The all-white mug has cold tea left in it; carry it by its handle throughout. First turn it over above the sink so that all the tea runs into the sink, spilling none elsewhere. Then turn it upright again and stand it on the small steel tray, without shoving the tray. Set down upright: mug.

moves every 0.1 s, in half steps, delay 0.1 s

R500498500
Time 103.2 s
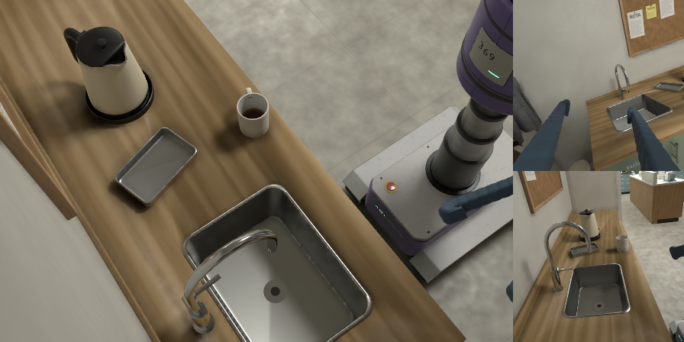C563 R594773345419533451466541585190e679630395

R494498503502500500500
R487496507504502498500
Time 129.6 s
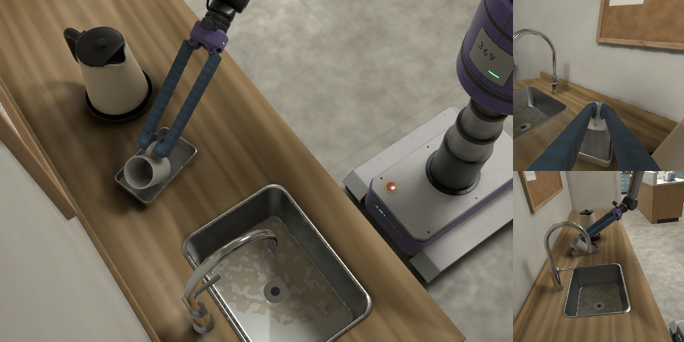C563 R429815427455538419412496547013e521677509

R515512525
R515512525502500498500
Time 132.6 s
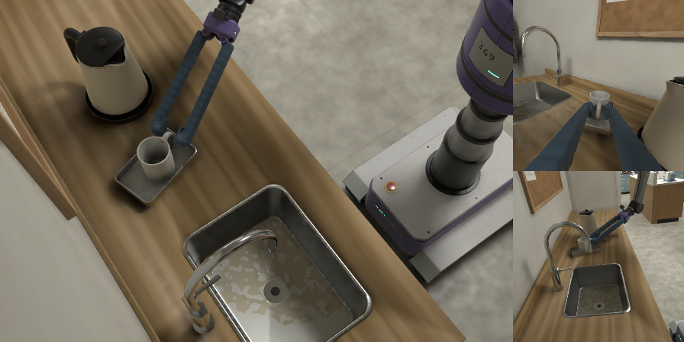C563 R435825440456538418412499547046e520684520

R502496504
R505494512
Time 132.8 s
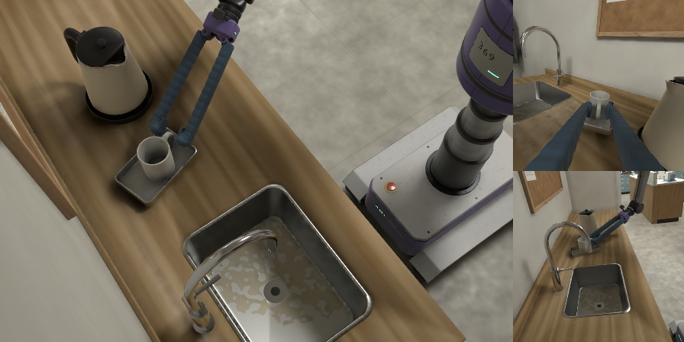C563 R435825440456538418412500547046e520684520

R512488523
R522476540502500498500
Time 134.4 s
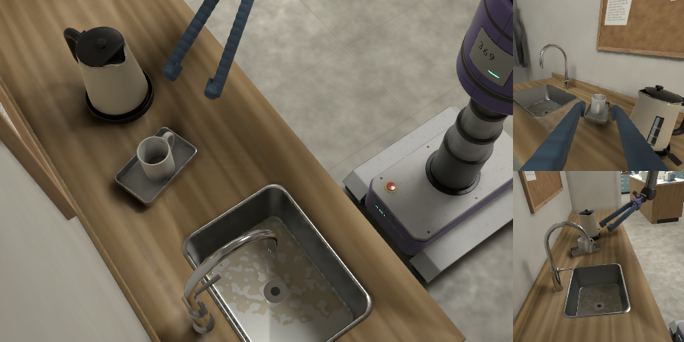C563 R449807465456539419412499547090e532665539

R500498500
hold
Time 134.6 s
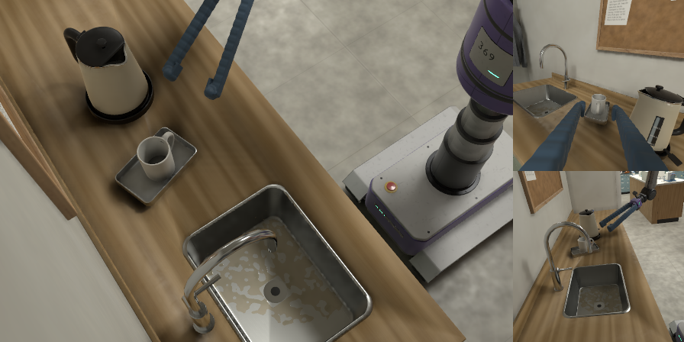C563 R449807465456539419412499547090e532665539

hold
hold
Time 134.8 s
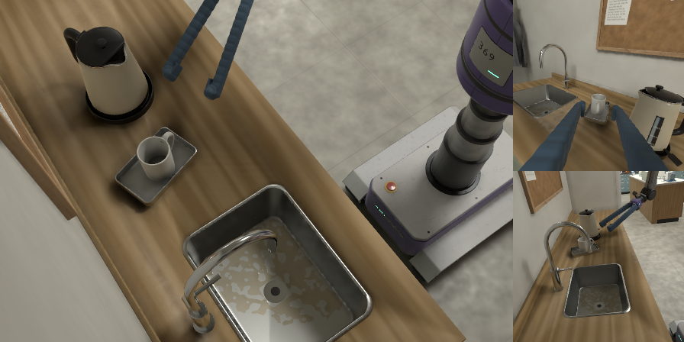C563 R449808465456539419412499547090e531665539

hold
hold
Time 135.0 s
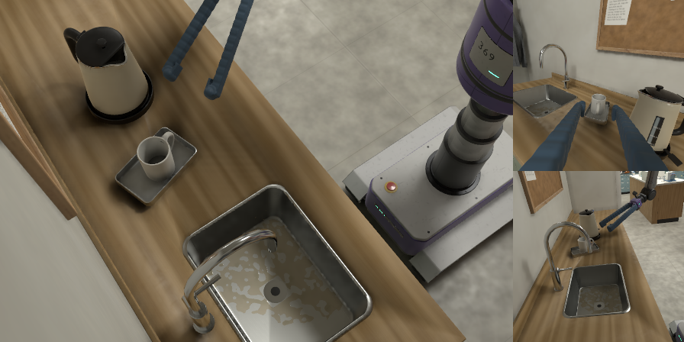C563 R449808465456539419412499547090e531665539

hold
hold
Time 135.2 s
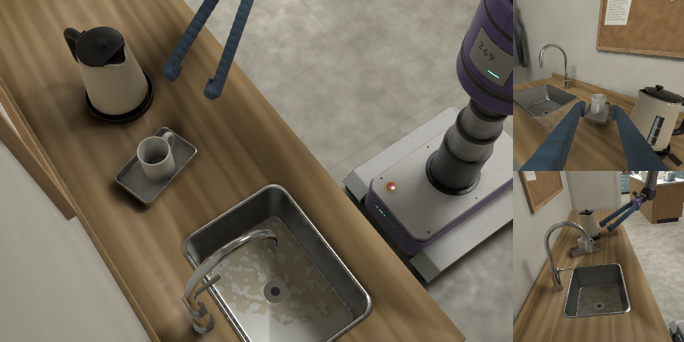C563 R449808465456539419412499547090e531665539

hold
hold
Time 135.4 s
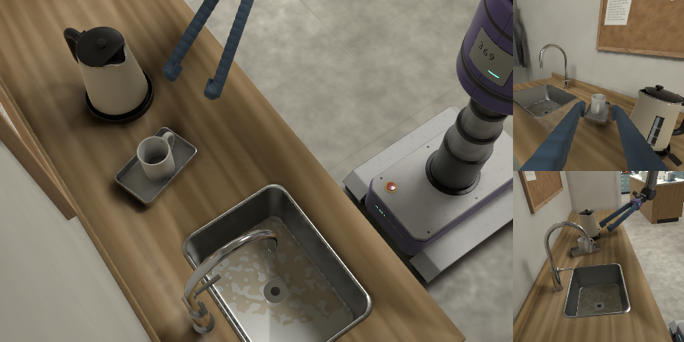C563 R449808465456539419412499547090e531665539

hold
hold
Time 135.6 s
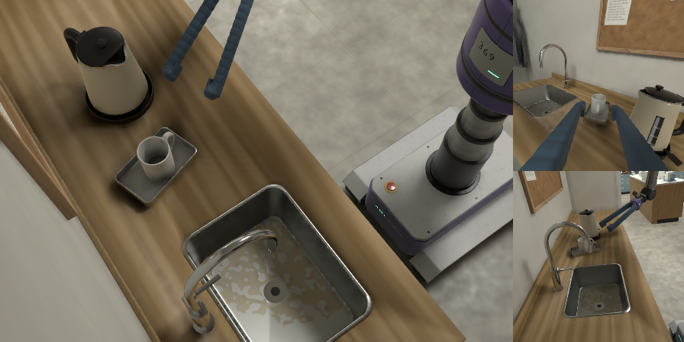C563 R449808465456539419412499547090e531665539

hold
hold
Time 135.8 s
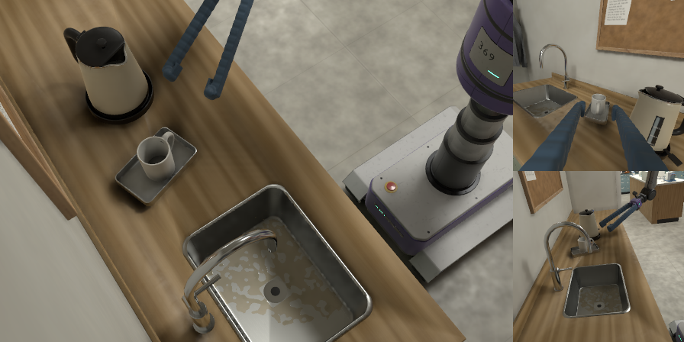C563 R449808465456539419412499547090e531665539

hold
hold
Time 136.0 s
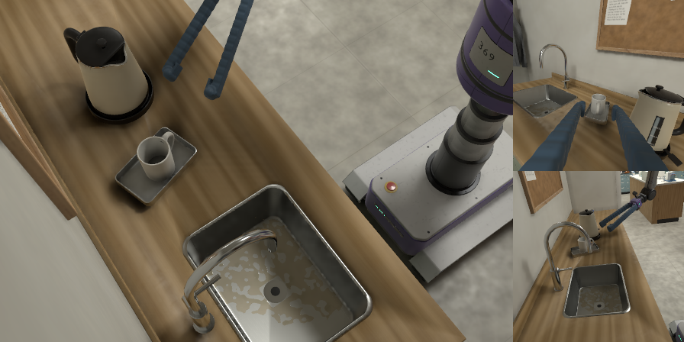C563 R449808465456539419412499547090e531665539

done
